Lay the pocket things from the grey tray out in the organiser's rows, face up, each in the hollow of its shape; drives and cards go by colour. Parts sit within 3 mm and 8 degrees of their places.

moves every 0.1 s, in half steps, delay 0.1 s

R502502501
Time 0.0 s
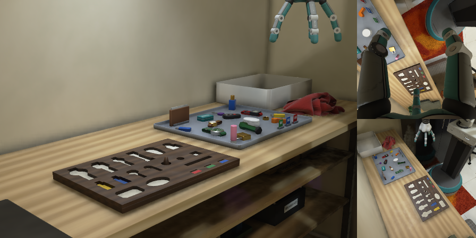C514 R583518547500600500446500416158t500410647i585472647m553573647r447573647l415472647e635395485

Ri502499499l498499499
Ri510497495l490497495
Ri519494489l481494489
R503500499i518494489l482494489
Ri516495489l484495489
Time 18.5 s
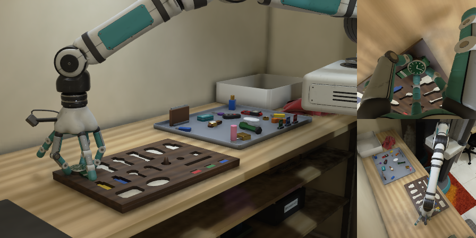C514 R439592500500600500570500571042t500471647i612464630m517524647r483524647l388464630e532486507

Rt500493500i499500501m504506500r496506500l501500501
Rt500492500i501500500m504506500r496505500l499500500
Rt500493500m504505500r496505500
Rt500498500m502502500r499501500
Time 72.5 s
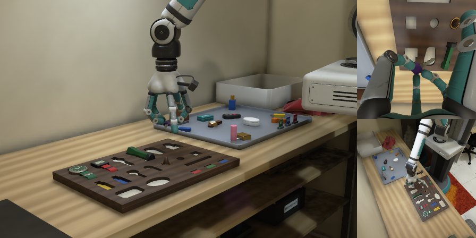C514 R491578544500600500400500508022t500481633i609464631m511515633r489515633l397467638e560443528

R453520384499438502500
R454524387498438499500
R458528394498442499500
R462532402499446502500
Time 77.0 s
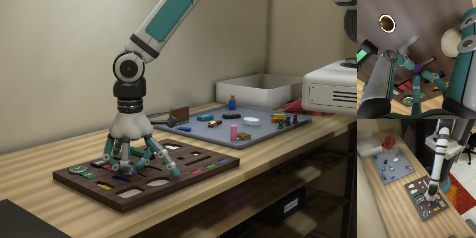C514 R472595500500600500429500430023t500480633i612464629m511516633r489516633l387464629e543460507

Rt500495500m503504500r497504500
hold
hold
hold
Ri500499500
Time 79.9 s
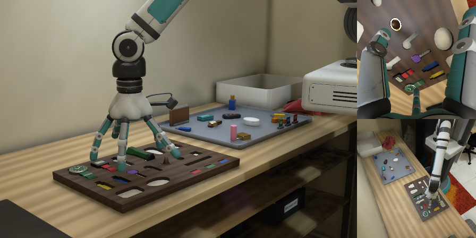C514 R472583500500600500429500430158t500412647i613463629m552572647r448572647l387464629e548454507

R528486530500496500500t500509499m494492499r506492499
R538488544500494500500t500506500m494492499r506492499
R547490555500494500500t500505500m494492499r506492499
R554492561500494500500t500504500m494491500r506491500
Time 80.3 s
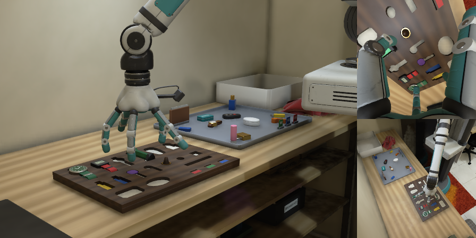C514 R477580506500600500431500428135t500426646i613463629m545562647r455562647l387464629e552449510

R559492565500494500500t500505500m494491500r506491500
R560492568500492500500t500506500m493491500r507491500
R560494568500492500500t500507500m493491500r507491500
R560496568500494500500t500508500m493490500r507490500
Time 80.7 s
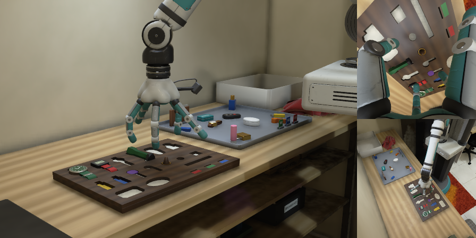C514 R489578520500600500435500424114t500432647i613463629m537551646r463551646l387464629e559442517

R560496568500494500500t500508500m493490500r507490500
R560498569503492499500t500508500m493490500r507490500
R560498569503492499500t500508500m493490500r507490500
R560498568500494500500t500508500m493490500r507490500
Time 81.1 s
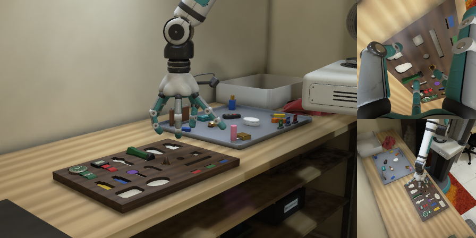C514 R502577534500600500439500421089t500442647i613463629m529540646r471540646l387464629e566437523

R560498568500494500500t500509500m493490500r507490500
R560500569501492498500t500510500m493491500r507491500
R560500569501492498500t500511500m493491500r507491500
R560500568502494501500t500512500m493490500r507490500
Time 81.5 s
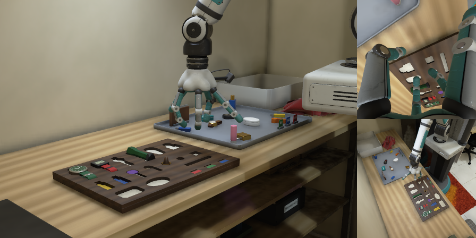C514 R514576549500600500443500418064t500452647i613463629m521529647r479529647l387464629e573434529

R560500568502494501500t500512500m496494500r504494500
R560500568500492500500t500511500m497496500r503496500
R560500569500492500500t500511500m498497500r502497500
R560502569503494499500t500508500m500499500r500499500
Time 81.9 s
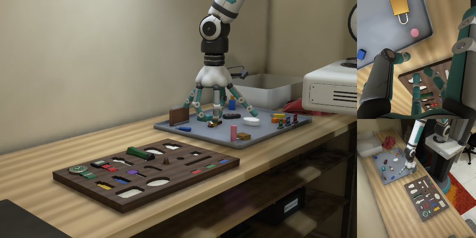C514 R527576564500600499448499415041t500467647i613463629m515521647r485521647l387464629e579432535

R560502568503494499500t500506497i499501501m495494497r505494497l502500502
R560504568500492500500t500501500i500501500m499499500r501499500l500499500
R560504568500492500500t500503500
R560506569501494498500t500505499i499500501m498497499r502497499l502501501
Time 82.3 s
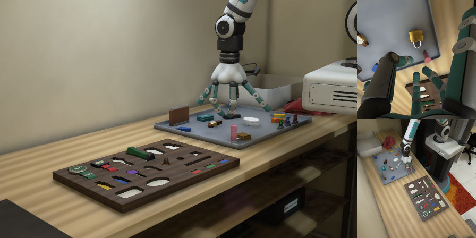C514 R540576578499600499453499412028t500475645i612464630m512517645r488517645l388463630e585431541

R560506568503494499500t500500501i501499499m501501500r499501500l500501500
R560506568502492501500t500499500m500500499r500500499l499500499
R560506568502492501500t500499501m502502501r498502501
R558508567501494498500r499501501
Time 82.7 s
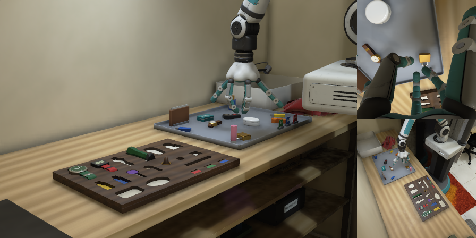C514 R552577593499600500457499410028t500477646i613463629m512517646r488517646l388464630e589432548

R558510567501494498500
R558512567500492500500
R560512568502492501500
R558514567503494499500
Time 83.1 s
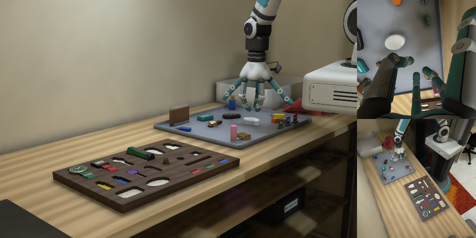C514 R565579608500600499462499407030t500477646i612463630m513518646r486518647l387463629e594435556

R557516564501494498500
R554518561500494500500
R551520558502494501500
R545520550503494499500
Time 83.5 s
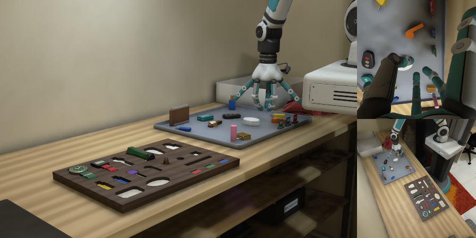C514 R577582622500600499467499406030t500477646i612463630m514518646r487518647l387463629e598439565

R537522541
R528522530500496500500
R520524521
R513520512
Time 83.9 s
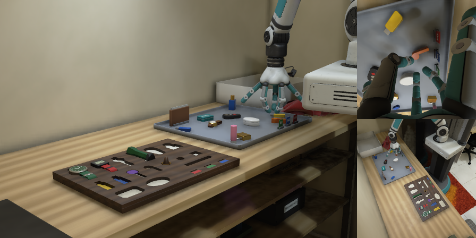C514 R585587631500600499470499404030t500477646i612463630m514518646r487518647l387463629e601444572

R505516504
R501510498
hold
R501502498
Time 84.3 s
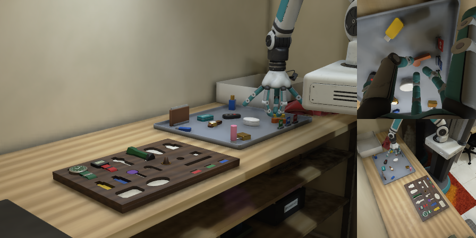C514 R587590633500600499471499404030t500477646i612463630m514518646r487518647l387463629e602447575

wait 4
R499502496
hold
hold
hold
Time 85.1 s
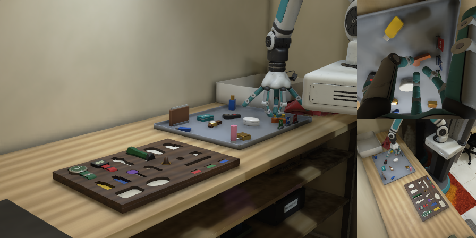C514 R587590633500600500471500404030t500477646i612463630m514518646r487518647l387463629e602447575

R501502498
R501506498500498500500
R501512498
R501512498
R501512498
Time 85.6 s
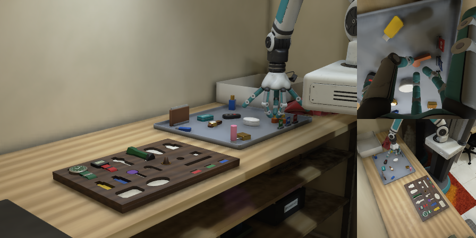C514 R587591633500600500472499404030t500477646i612463630m514518646r487518647l387463629e601447575

R503512499
R503512499
R500512500
R500510500
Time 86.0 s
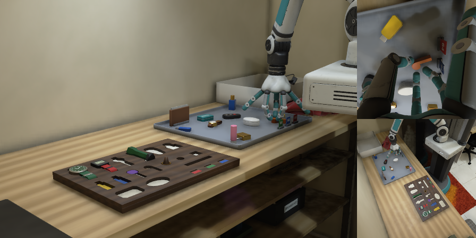C514 R587594633500600499472499404030t500477646i612463630m514518646r487518647l387463629e601449577

R501504498
hold
R501500498
hold
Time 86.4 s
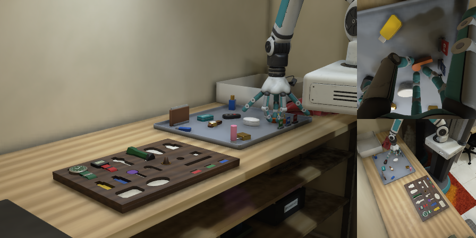C514 R587595633500600500472499404030t500477646i612463630m514518646r487518647l387463629e601449577

Rt500507500m496495500r504495500
hold
Rt500505500
hold
Rt500502500m498497499r502498499
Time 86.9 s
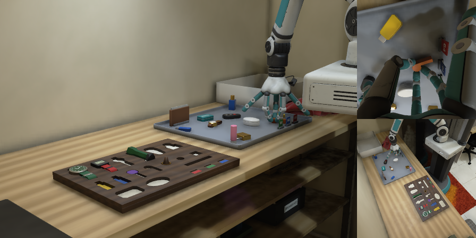C514 R587595633500600500472499404020t500483647i612463630m511514647r489514647l387463629e601449577

Rt500503500m497496499r502497499
Rm496496499r503496499
Rt500504499m496495498r504495498
Rt500504497m495495497r504495497
Rt500505496m496495496r505495496
hold
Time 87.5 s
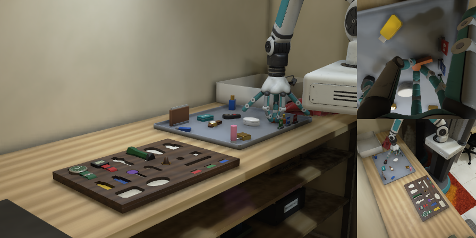C514 R587595633500600500472500404017t500483648i612463630m510513648r490513647l387463629e601449577

hold
hold
R498482493
R490464484
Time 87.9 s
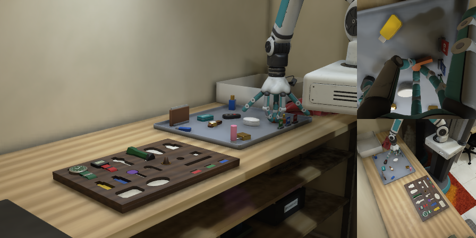C514 R587595633500600500472499404017t500483647i612463630m510513647r490512647l387463629e601449577

R470454463502502501500
R452454440
R435458420500504500500
R426466409498504499500
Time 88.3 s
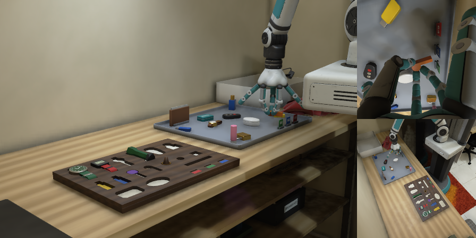C514 R581586626500600501471500404017t500483647i612463630m510513647r490512646l387463629e599442569

R423474406498504499500
R424480404500504500500
R422484404499506502500
R422486404
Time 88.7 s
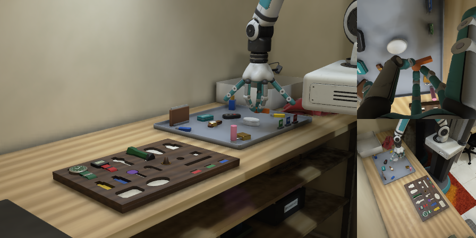C514 R564579606501600501468501405017t500483647i612463630m510513647r490512646l387463629e593435555

R422490404497504501500
R420492403498506499500
R420496403
R422498404499504502500
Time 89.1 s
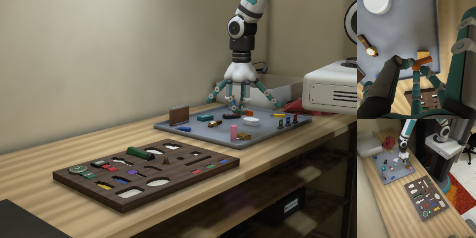C514 R547576585501600501464501407017t500483647i612463630m510513647r490512646l387463629e587431544

R422500404499504502500
R419500405497506501500
R419502405
R420502403497504501500
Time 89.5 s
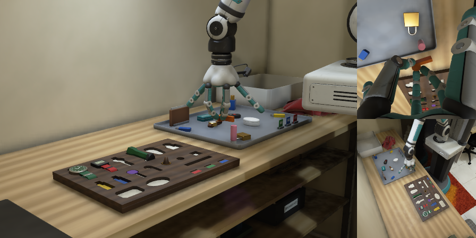C514 R529576564501600501461501408017t500483647i612463630m510513647r490512646l387463629e580431535

R420502403499504502500
R419502405499506502500
R419504405
R419506405497504501500
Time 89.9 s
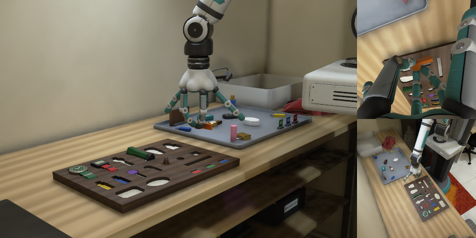C514 R512576544501600501458501409017t500483647i612463630m510513647r490512646l387463629e572434526

R421512405497504501500
R423518406497506501500
R427526412
R433530420499504502500
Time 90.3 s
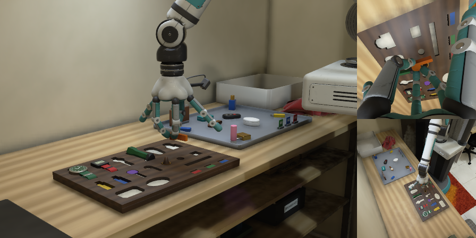C514 R494578523501600500454501411017t500483647i612463630m510513647r490512646l387463629e561440518

R447536437
R463538452499502502500
R479534472
R491526489
